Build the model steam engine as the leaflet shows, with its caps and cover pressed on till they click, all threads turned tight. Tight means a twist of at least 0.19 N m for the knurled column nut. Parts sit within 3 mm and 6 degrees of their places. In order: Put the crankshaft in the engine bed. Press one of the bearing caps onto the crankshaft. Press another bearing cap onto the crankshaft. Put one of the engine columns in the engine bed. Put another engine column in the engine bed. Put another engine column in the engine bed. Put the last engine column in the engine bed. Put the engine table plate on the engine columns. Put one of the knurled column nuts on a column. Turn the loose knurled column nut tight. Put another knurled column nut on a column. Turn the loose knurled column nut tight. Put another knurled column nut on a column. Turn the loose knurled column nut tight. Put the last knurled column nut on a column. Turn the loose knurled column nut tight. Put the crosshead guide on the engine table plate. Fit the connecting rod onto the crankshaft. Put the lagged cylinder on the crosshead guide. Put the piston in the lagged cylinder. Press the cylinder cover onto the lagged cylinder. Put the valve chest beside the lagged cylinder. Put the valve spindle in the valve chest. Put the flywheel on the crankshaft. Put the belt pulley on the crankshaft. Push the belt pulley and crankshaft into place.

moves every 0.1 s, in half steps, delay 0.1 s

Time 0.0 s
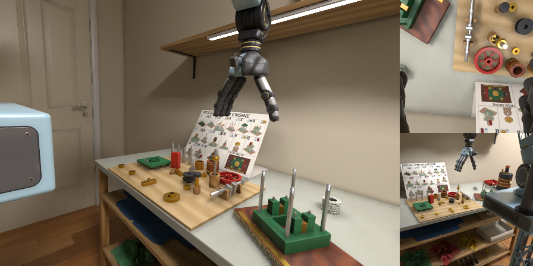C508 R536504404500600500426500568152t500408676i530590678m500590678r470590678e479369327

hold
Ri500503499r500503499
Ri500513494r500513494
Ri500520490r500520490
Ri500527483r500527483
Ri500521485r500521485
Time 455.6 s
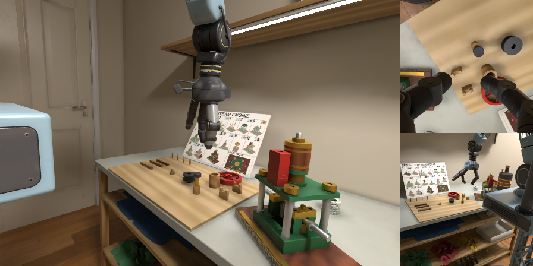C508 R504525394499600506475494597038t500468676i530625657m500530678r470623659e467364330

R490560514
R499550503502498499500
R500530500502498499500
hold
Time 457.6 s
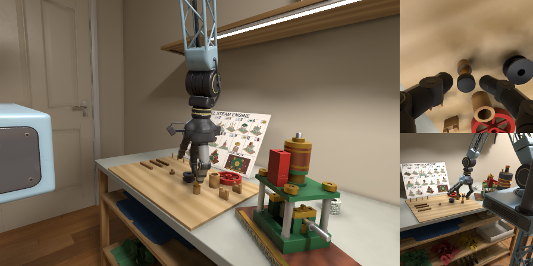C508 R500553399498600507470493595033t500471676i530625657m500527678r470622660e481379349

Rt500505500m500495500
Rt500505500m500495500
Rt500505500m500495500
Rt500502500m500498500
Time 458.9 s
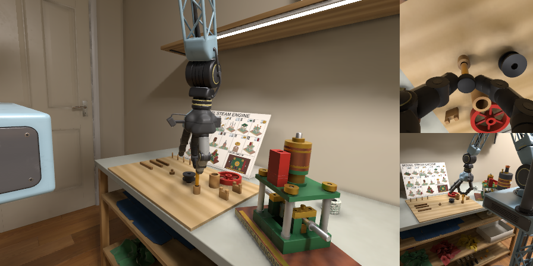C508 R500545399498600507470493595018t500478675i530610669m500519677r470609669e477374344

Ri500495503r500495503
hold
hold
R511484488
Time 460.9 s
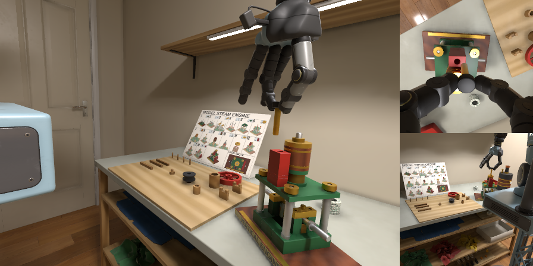C508 R541495349499600508475493597018t500478675i530600674m500519677r470595676e458356303

R503534497
R498522501499500498500
R500508500
hold
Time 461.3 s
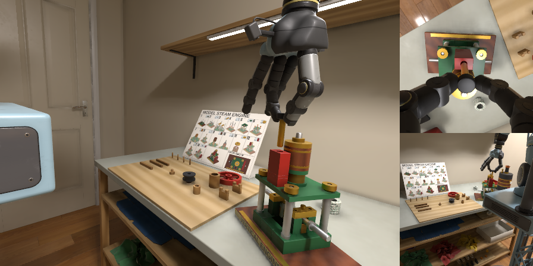C508 R542501347499600507476493597018t500478675i530600674m500519677r470595676e463358303

hold
R500506500
R501510502
R503510501
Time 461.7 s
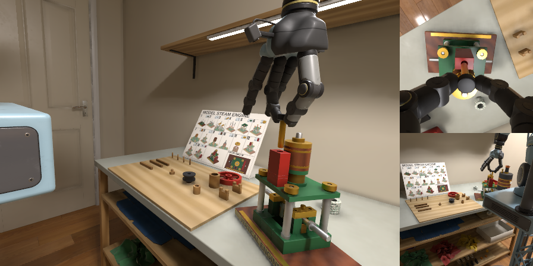C508 R542502347499600506476494597018t500478675i530600674m500519677r470595676e463358303

R500508500
R499508498
R500506500
R500504500
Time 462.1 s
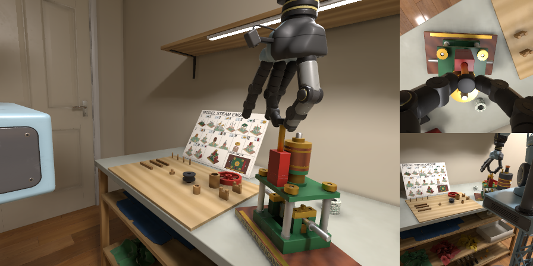C508 R542504347499600506476494597018t500478675i530600674m500519677r470595676e465358304

hold
hold
hold
hold
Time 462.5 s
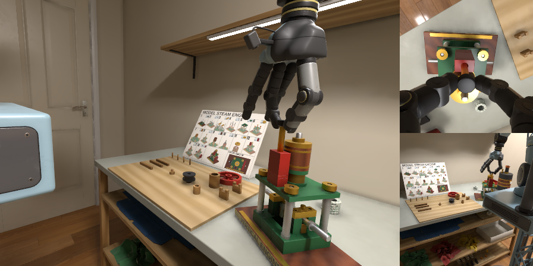C508 R542504347499600506476494597018t500478675i530600674m500519677r470595676e465359304

hold
hold
hold
hold
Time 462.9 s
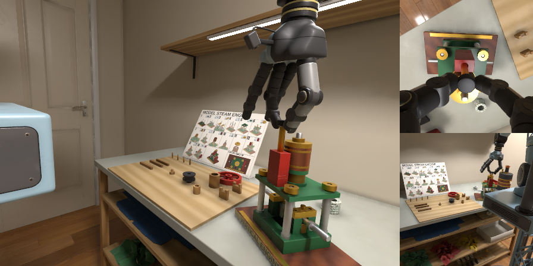C508 R542504347499600506476494597018t500478675i530600674m500519677r470595676e465359304

R500514500
R500530500
R500540500
R500540500
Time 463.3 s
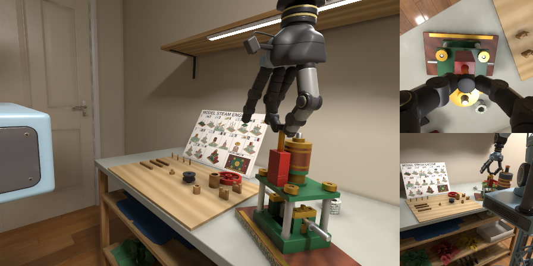C508 R542508347499600506476494597018t500478675i530600674m500519677r470595676e467359304

R498532501
R500522500
R500510500
hold
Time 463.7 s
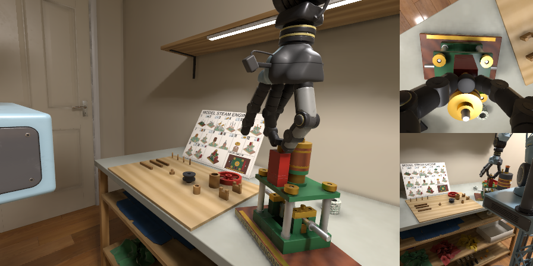C508 R542515347499600506476494597018t500478675i530600674m500519677r470595676e472361305

hold
Rt500517493i500499500m500474489
Rt500506498m500491497
Rt500499500i500501500m500500501
Rm500501500
Rt500499500
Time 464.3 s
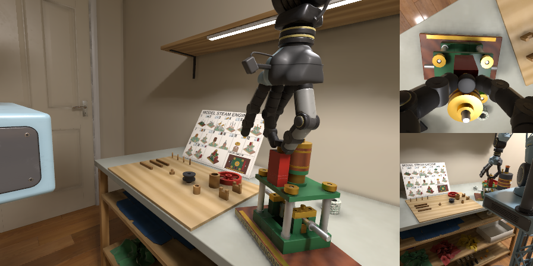C508 R542515347499600506476494597020t500477675i530600674m500521678r470595676e473362305

Rt500499500i500499500m500500499
Rt500497500m500502499
Rt500493500i500508495m500507500r500510495
Rt500491500i500515491m500508500r500517491
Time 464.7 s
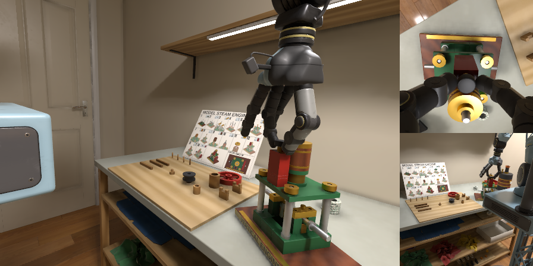C508 R542515347499600506476494597024t500475676i530600675m500522678r470595676e473362305

Rt500494500i500519487r500522486
Ri500515489r500518487
Ri500509492
Ri500508493r500507494
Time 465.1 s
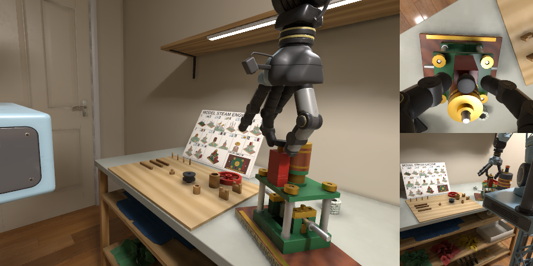C508 R542515347499600506476494597039t500468676i530617664m500530678r470617663e473362305

Ri500505496
Ri500505496r500503498
hold
hold
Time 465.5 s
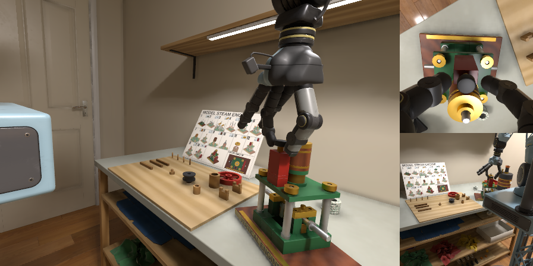C508 R542515347499600506476494597039t500468676i530623658m500530678r470624658e473362305

R500478500t500496500m500504500
R500456500t500492500i500502498m500508500
R498448505499500504500t500489500m500510500
R500454517497500510500t500488500m500511500
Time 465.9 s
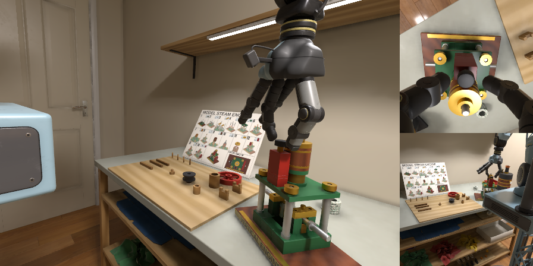C508 R542511347499600506476494597046t500465676i530623659m500534678r470625657e469360305

R499460545492504520500t500488500m500511500
R493464577490510527500t500488500m500512500
R491484607493516528500t500488500m500512500
R490508622495520523500t500488500m500512500
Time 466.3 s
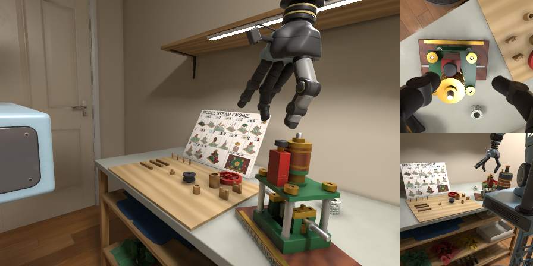C508 R541501356487599503480495598072t500451676i530623659m500547678r470625657e471361308

R490530627496514518500t500488500m500511500
R489544625497504516500t500488500m500511500
R492558620498492513500t500489500m500510500
R494566615500484513500
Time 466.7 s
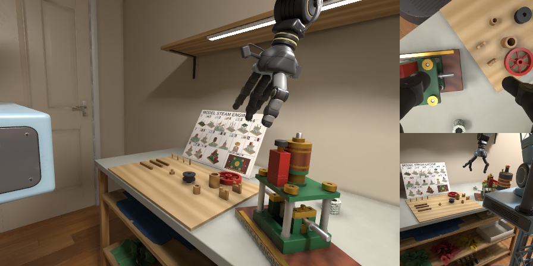C508 R539506383473596500490497599100t500438676i530623659m500561678r470625657e486371321

R495570610500480511500
R497572605497476510500
R497574599497472510500
R497576592498472511500
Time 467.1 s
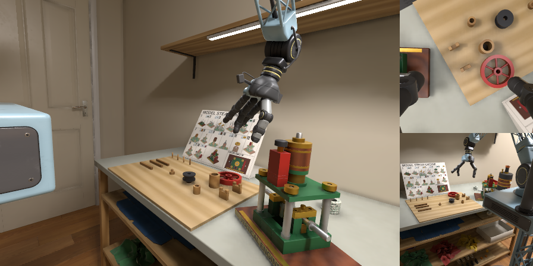C508 R538520406465593494476498597113t500431676i530623659m500567678r470625657e502388338

R495574582496472512500
R494572572494474513500
R492570562494476513500e519602582
R493566545494480513500e508590571
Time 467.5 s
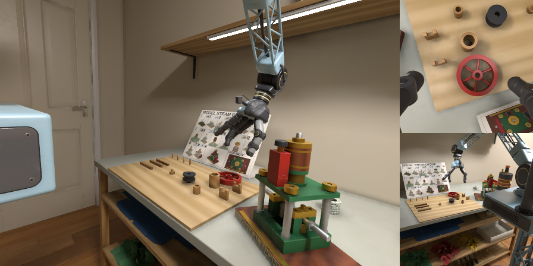C508 R536536424458589482457498590114t500431676i530623659m500567678r470625657e511411356

R491562529493484509500
R493556509
R491548499501498502500
R494526496
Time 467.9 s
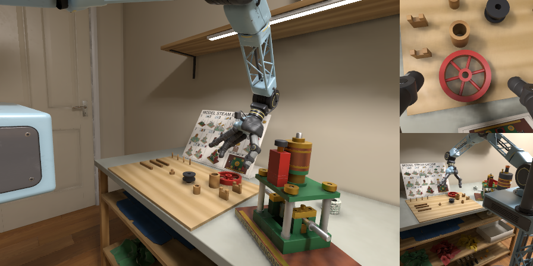C508 R535550431455585472446499584114t500431676i530623659m500567678r470625657e513428368

R499508498
R500500500
hold
R499502498
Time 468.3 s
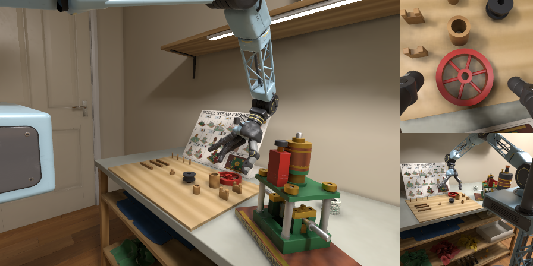C508 R534553430454585473446498584114t500431676i530623659m500567678r470625657e514429368

R497514499
R494530496
R492542494
R489546493
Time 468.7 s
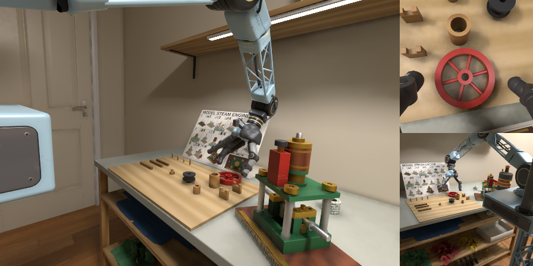C508 R533556430454585473447498584114t500431676i530623659m500567678r470625657e514431369

R492538494
R494528496
R497516499
hold
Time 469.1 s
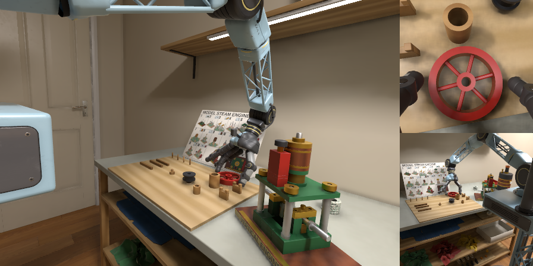C508 R532565429454585473446498584114t500431676i530623659m500567678r470625657e515434370

hold
hold
Rt500503500i500504496m500478501r500502498
R499500498500500500500t500519500m500477501
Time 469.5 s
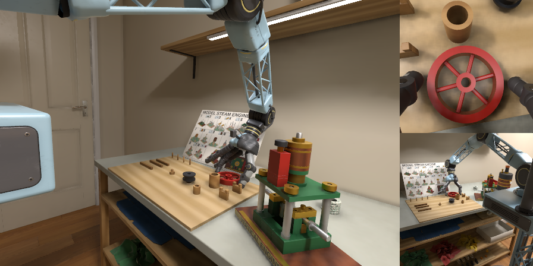C508 R531565429454585473447498585114t500430676i530623659m500567678r470625657e515435370

Rt500525499m500477500
Rm500477498
Rm500477498
hold
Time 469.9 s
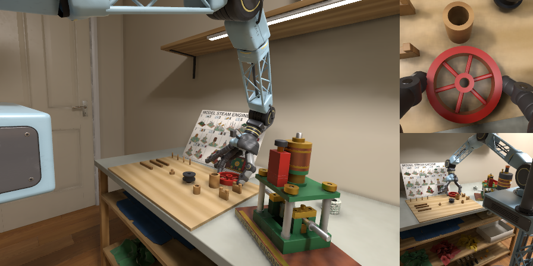C508 R531565428455585473447499585091t500439676i530623659m500553679r470626655e515435370

hold
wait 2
R500498500
R500492500
R500484500
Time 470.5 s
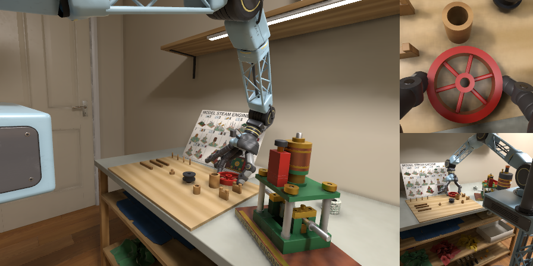C508 R531565428454585473447499585091t500440675i530623659m500554679r470627655e515435370

R500476500
R500472500
R500472500
R503480501
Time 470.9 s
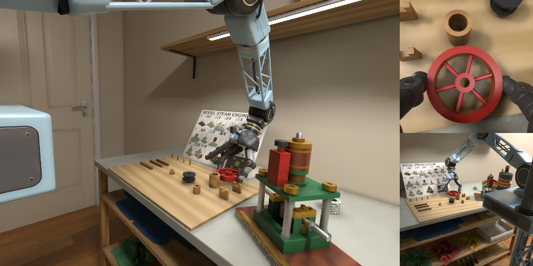C508 R531561428454585473447498585091t500440675i530623659m500554679r470627655e514432369

hold
R500498500
hold
hold
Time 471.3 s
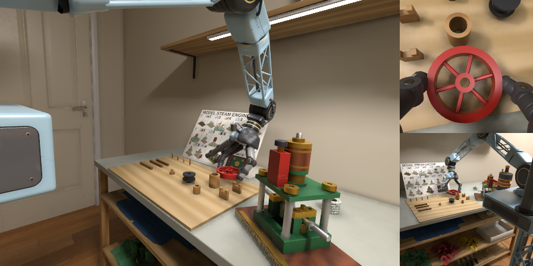C508 R531560429454585473447498585091t500440675i530623659m500554679r470627655e514431369

hold
R510484486501512496500
R521466469501526491500
R533444450504540486500
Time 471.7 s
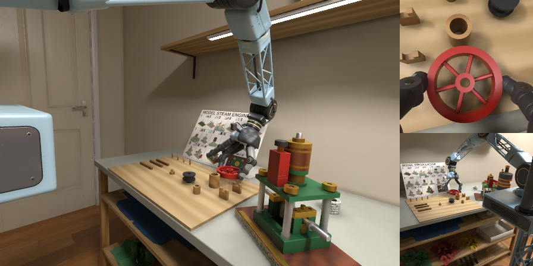C508 R533558427455586476452499588091t500440675i530623658m500554679r470627655e514429367

R538434440503550484500
R545426431500560481500
R546422426497564480500
R545420424495566479500
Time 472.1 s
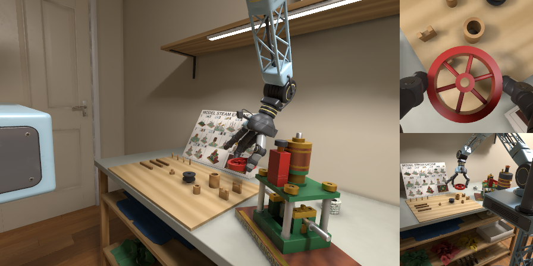C508 R541544414460592493489503599091t500440675i530623658m500554679r470627655e512409353

R543424425491566480500
R543426425488566483500
R542430426486566484500
R539432425485566486500
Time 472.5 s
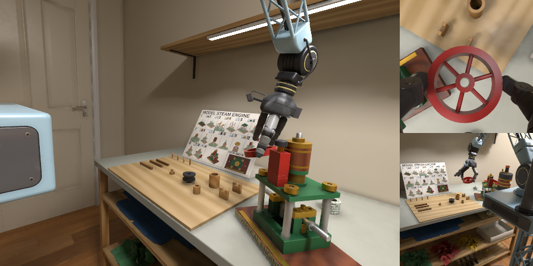C508 R551529398473596504539507592091t500440675i530623658m500554679r470627655e502390341

R536436428483566487500
R536440428481566490500
R533442427480568492500
R531446425480568497500
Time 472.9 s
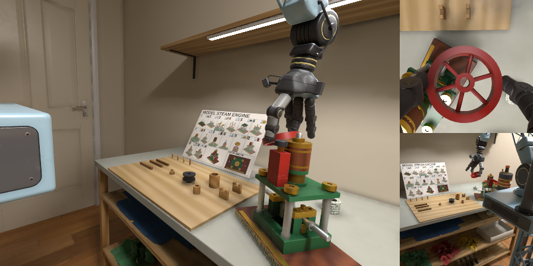C508 R559516382484599503580511559091t500440675i530623658m500554679r470627655e491379336

R528452424478568499500
R527458427479568501500
R524462426480568503500
R520466425479568507500
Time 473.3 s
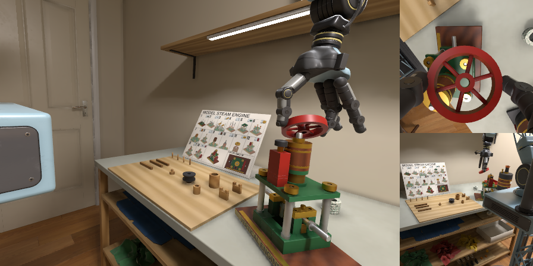C508 R565506366484599497598516510091t500440675i530623658m500554679r470627655e485375335

R516472424480568509500
R512480426482568510500
R507484425483570512500
R502492423485570516500
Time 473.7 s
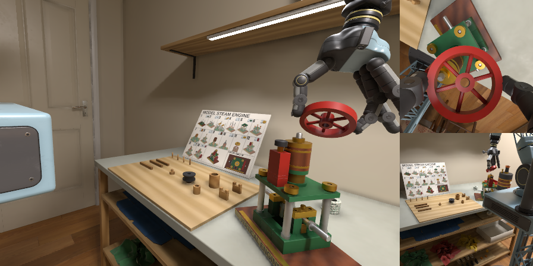C508 R568501350475597495588521458091t500440675i530623658m500554679r470627655e487375334

R496500423487570517500
R492508422490570519500
R487516426493570522500
R483526429495568523500
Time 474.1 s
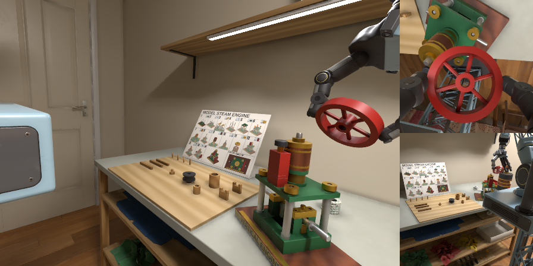C508 R567502333461592503551524417091t500440675i530623658m500554679r470627655e493378332

R482534430498568524500
R477540436500570525500
R478548444502570525500
R479556452505570526500
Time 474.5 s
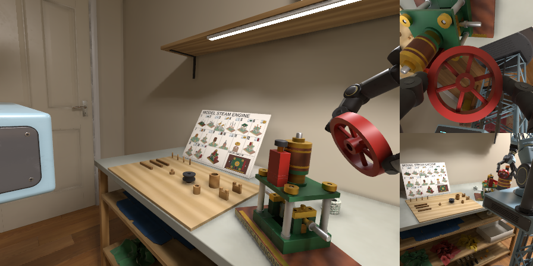C508 R562510320453584526498528404091t500440675i530623658m500554679r470627655e502383326

R481564460509570526500
R485572469514570527500
R488578479518570526500
R492584490521570522500
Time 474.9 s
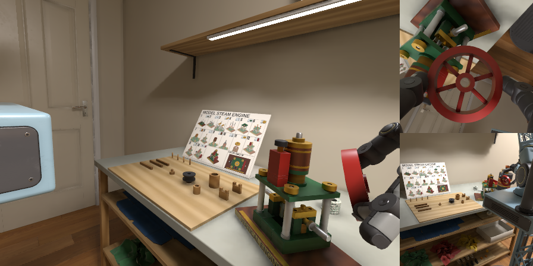C508 R558525313458572556445528422091t500440675i530623658m500554680r470627655e514392316

R493584498523570522500
R497578503521562518500e550558448
R498568507519552512500e541554460
R500554511515534505500e532544470
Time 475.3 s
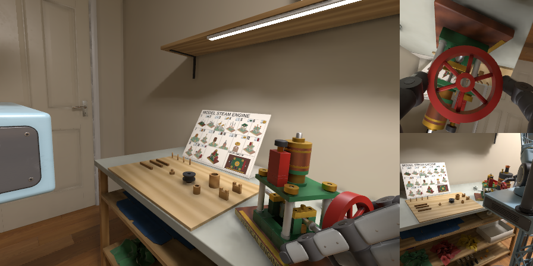C508 R558542313482556581411526462091t500440675i530623658m500554680r470627655e525404304

R500542513510520503500e522534479
R503534514
R505532513500502500500
R503518509
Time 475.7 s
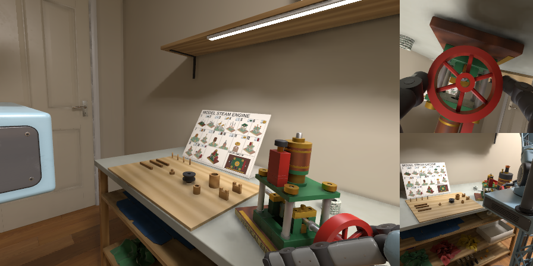C508 R559552316492551586406526476091t500440675i530623658m500554679r470627655e531413300

hold
R498498501
hold
hold
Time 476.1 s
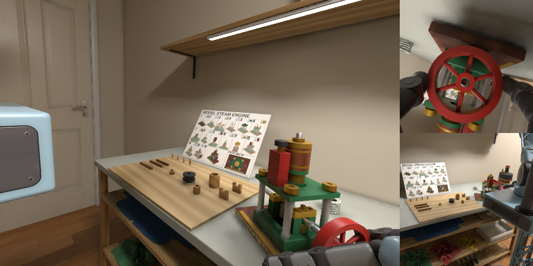C508 R559554317492551586406526476091t500440675i530623658m500554679r470627655e532415300

R497496510
R496496518
R496498518502498499500
R498498511
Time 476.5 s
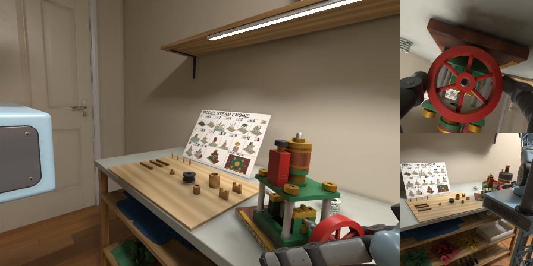C508 R559553320492551585407526476091t500440675i530623658m500554680r470627655e532414301

R500498506
R499496504
hold
R499498503
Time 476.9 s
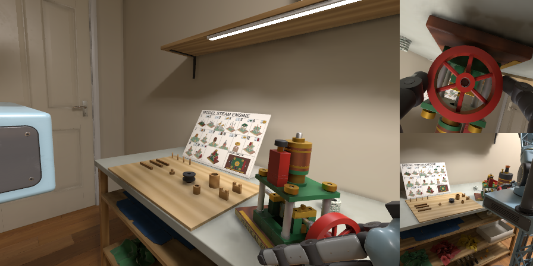C508 R558553321491551586407526475091t500440675i530623658m500554679r470627655e532414302

hold
hold
hold
R495498515
R492498531
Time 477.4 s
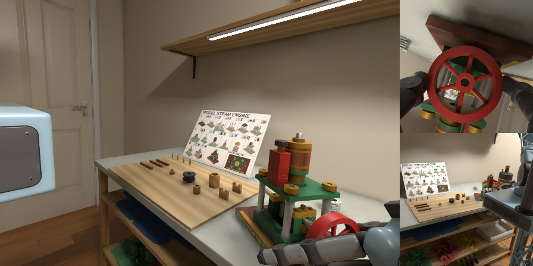C508 R558553321491551586407526475091t500440675i530624658m500554679r470627655e532414302

R491498535498500501500
R492498532
R494498524
R495498517
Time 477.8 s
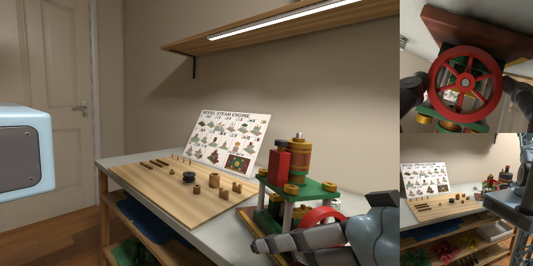C508 R557553327491551585407526475091t500440675i530624658m500554679r470627655e531413305

R496498514
R496498514
hold
hold
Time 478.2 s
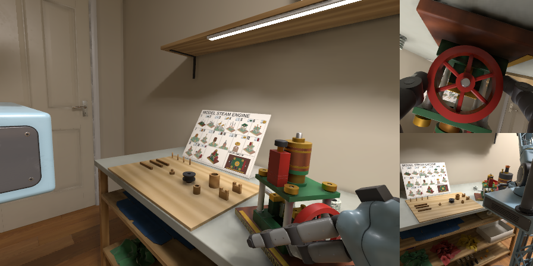C508 R557553329491552585407526475091t500440675i530624658m500554679r470627655e530412306

hold
R498498505
R499498503
R500498500
R499498498
